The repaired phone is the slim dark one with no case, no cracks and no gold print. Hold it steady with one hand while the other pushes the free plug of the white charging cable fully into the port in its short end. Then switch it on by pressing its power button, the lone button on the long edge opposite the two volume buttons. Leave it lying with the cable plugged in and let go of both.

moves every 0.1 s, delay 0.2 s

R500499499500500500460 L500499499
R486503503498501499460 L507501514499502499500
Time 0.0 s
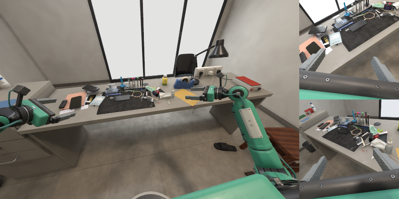C539 R559587374420534549555511583110e628626279 L399582338518553583584535459110e355614232

R464509510495503497460 L518504537497505497500
R452514517492505494460e486494534 L525507552496507495500
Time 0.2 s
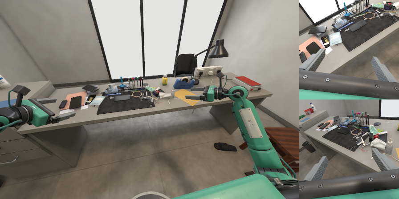C539 R558587374420534549555511583093e628626279 L399582338519553583584535459110e355614232

R452518521489507493464e479494541 L527510555496508494500
R465521524486509491500e478490542 L527511553497508495500
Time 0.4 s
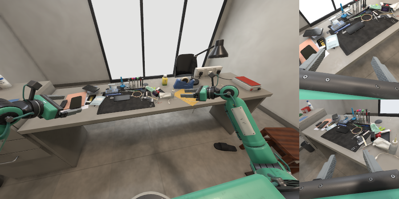C539 R549590377422539549557513581054e627625284 L404583349524555580583531454110e357614240

R483523527483512488500e481485540 L527513552497507495500
R497525529481514486500e482483538 L527517552496507495500
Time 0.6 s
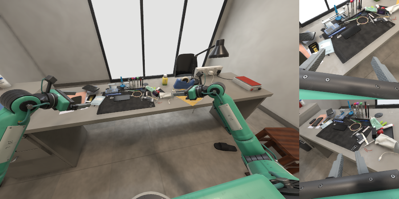C539 R539594382427548549563517576028e623624292 L410585360531556577581526448110e361615252

R504526530481515486500 L526521551496507495500
R507528531482516486500 L525524550497507495500
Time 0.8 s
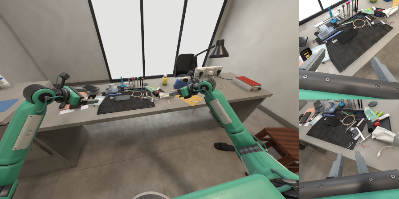C539 R536600388437562548571520567028e619621300 L416589372537557573579522443110e367616262

R508530531484516486500 L524526548497507495500e533501535
R508531529485517485500 L524528547497507495500e535500535
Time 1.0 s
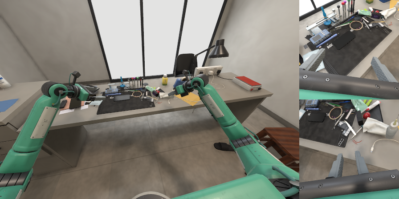C539 R537606395450574544580521556028e614617308 L421594383543558569577517438110e373616271

R507532527486518485500 L523530547497506496500e534496534
R507532524487518485500 L522533546497506496500e534492533
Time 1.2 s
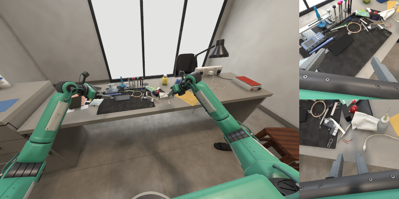C539 R539613402463584540588518543028e610614314 L426600394549558565574512434110e380616279

R506530519487518484500 L521534544497506496500e536489533
R505521512491514488500e479487518 L521535542497506496500
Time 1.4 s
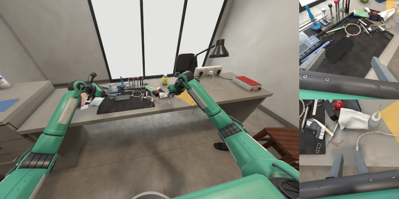C539 R541621407479592534595511529028e604611320 L431607404554558561571509430110e387615286

R502508505 L520535542497505496500
R502500500500501499500 L516526531498504497500
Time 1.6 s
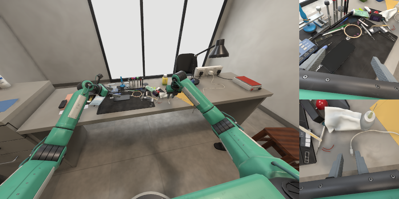C539 R542627411493596527599502516028e597609325 L436614414558558557567504426110e394613293

R500499498 L509512513
hold
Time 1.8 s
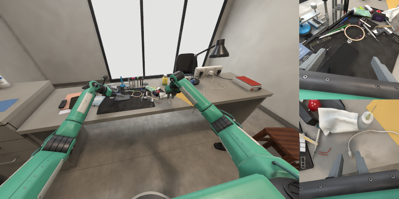C539 R543628412496597526599500513028e596607326 L440622423562558553564501423110e403608300

hold
L498499499
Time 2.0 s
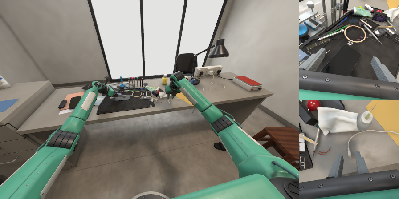C539 R542628412496597526599500513028e596607326 L441624425563558552564500423110e406605303

hold
hold
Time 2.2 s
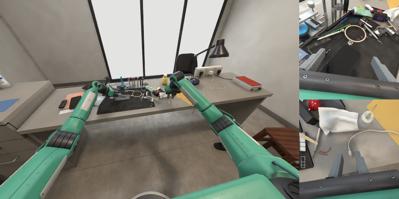C539 R542628412496597526599500514028e596607327 L441624425563557552564500423110e406605303

hold
hold
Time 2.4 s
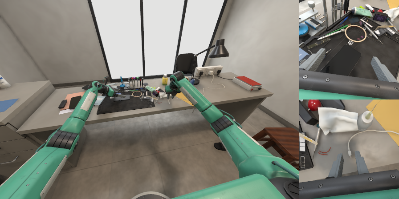C539 R542628412496597526599500514028e596607327 L441624425563558552564500423110e406605303

R499498498 L500498498
R499497498 L500497497
hold
L499499498
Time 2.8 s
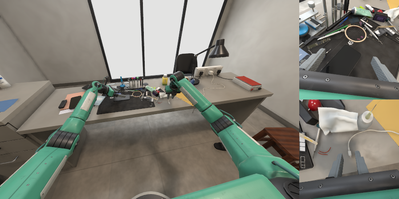C539 R542628412496597526599500514028e596607327 L441624425563557552564500423110e406605303

hold
R500501499 L500501500
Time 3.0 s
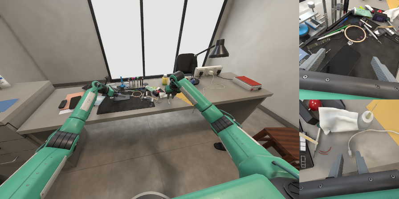C539 R542628412496597526599500514028e596607327 L441623424563557553564500423110e406606303

R499512500 L504512505500499499500
R499524501500498500500 L508524510500498499500
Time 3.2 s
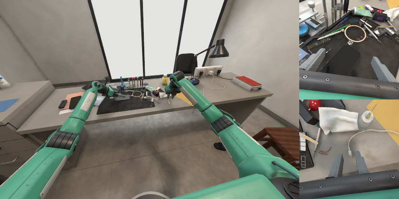C539 R542628412496597526599500514028e596607327 L441623424563558552564500423110e406606303

R499527502 L509529510500498500500
R500521501 L506525508
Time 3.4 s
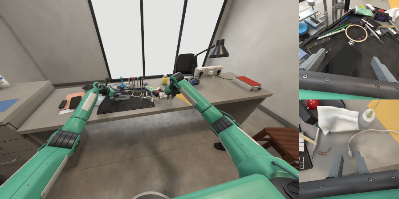C539 R542632412496597526599500514028e596608326 L442627426563557553565500424110e407605304

R499514499 L503518503
R500510499 L501514499
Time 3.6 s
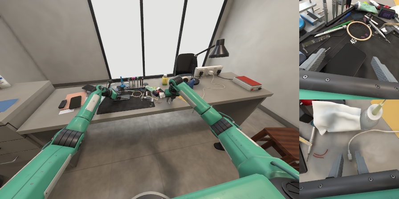C539 R542638412496597525599500515028e596609325 L444634429562557554566500425110e411605305

R499506499 L500507499
hold
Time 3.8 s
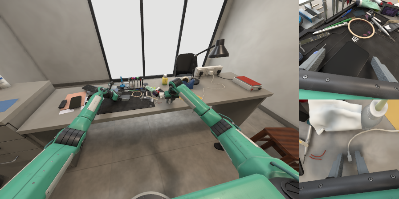C539 R542641412496597526599500515028e596611324 L444637430562557554566500425110e413604306

hold
L500506498
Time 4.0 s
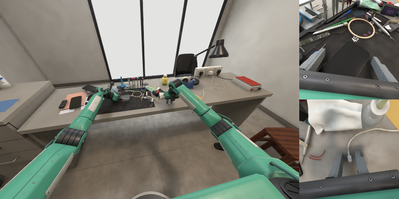C539 R542641413496596526599500515028e596611325 L444637430562556555566501425110e413604307

hold
hold
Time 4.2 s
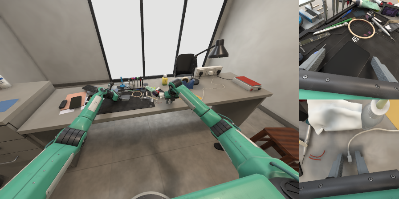C539 R542641413496596526599500515028e596611325 L444637430562556555566501425110e414604307

R500501499 L498504497
R500500499500500500472 L496501496498499501460
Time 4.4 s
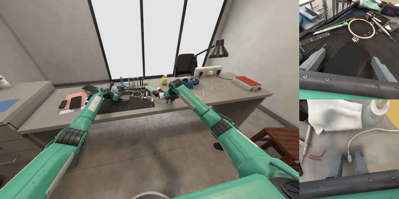C539 R542641413496596526599500515028e596611325 L444637430562556555566501425110e414604307

L497500497498500500460
R499499499 L499500498499500500460
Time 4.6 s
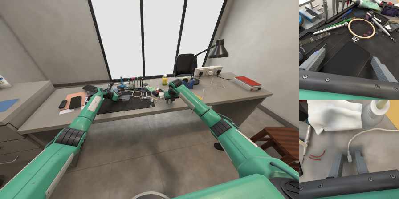C539 R542641413496596526599500515028e596611324 L444637430562556555566501425110e413604307

L500501498499500501490
L500502499500499500490
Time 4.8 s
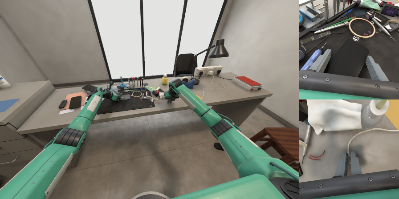C539 R542641413496596526599500515008e596611324 L443637430562557554566500425074e413604306

L500500500500499500481
hold
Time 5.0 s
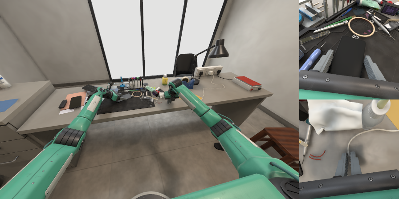C539 R542641413496596526599500515008e596611324 L443637429562557554565500424074e413604306

hold
hold
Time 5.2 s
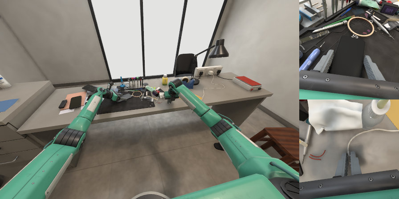C539 R542641413496596526599500515008e596611324 L443637429562558553565500424072e412605306

hold
hold
hold
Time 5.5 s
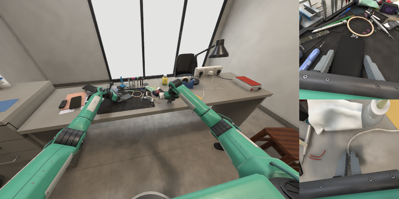C539 R542641413496596526599500515008e596611324 L443637429562558553564500424071e412604306

hold
R500500500
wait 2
R499494500 L499493502
R499486500 L501486501
R498477500500503500500 L509475497
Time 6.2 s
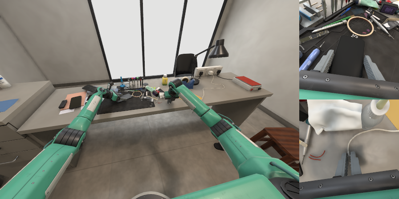C539 R542641413496596526599500515008e596611324 L443637429563558553564500424071e412604307

R497472500500507500500 L521469488e497513492
R493479500500512500500e489490510 L533477480501499500500e501521488
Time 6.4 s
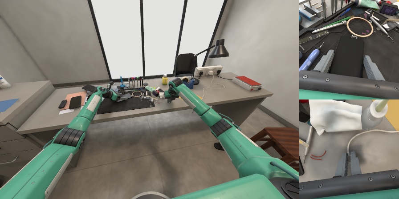C539 R542639413496597526599500515008e596610325 L444636428562558553565499424071e412604306

R491489501500516500500e490489510 L540489476500499500500
R491495501500518500500e492487510 L543496475500499499500
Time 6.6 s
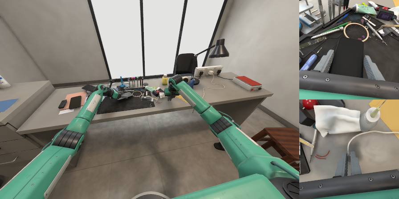C539 R541633413497597526599500510008e595608326 L448629426561558554566500425071e411607304

R491495501500518500500e492486510 L544496474500499499500
R490496501500517500500e491487510 L544496474500499500500
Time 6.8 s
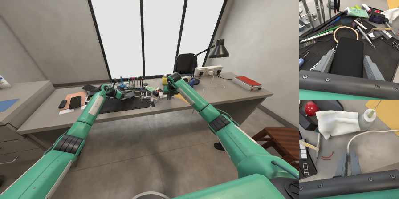C539 R539631413500597526600500499008e593606328 L457627422560558555567500426071e411613301

R490496501500517500500e490487510 L544496474500499500500
R491495501501518500500e490486510 L544497474
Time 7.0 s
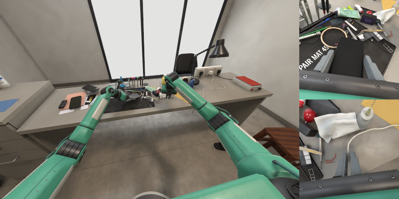C539 R538630414504597526599500485008e592603330 L466627416560558555568500427071e412618297

R491495501501518500500e489487509 L543497474500499500500
R491496501500517500500e485491508 L543496474
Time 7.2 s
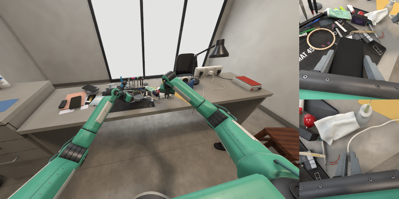C539 R535629414507597525596500472008e590600332 L476626411559558556569500427071e414621296

R490495500500517500500e484491508 L543496475500499500500
R487496497500516500500e486489508 L543497475
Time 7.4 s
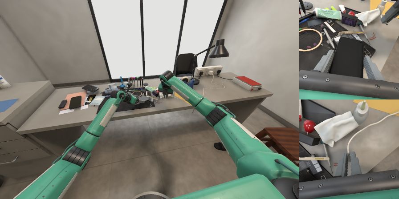C539 R534629415511596524591500459008e588597334 L485626405559558556569500428071e417624294

R483497492501514500500e489489507 L541496476501499499500
R481498487501508500500e493492505 L525497484
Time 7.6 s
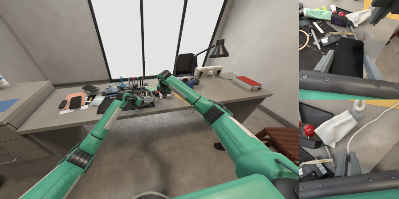C539 R532628415514596522585500448008e585595336 L495625400558558557570500428071e421627293

R483499486e495497502
R490500491 L499499499
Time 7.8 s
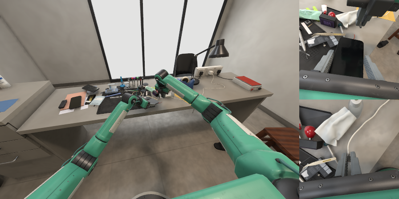C539 R528628414516596521579500439008e583593337 L504625395558558557570500429071e425629291

R496499496499500501500
hold
